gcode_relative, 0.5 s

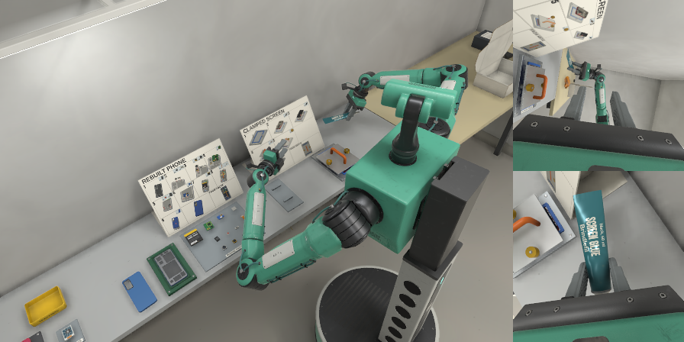R 571 -489 122, 23 37 -90, 84 -55 -1, 33. L 565 -17 253, 21 -98 4, 1 4 100, 40. Base. Camera -288 865 1357, 54 -45 -71, -71 -70 -9

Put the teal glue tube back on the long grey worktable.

T1 G91 G1 X10.2 Y-63.5 Z-73.9 A-0.6 B0.5 C-3.5 S27.4
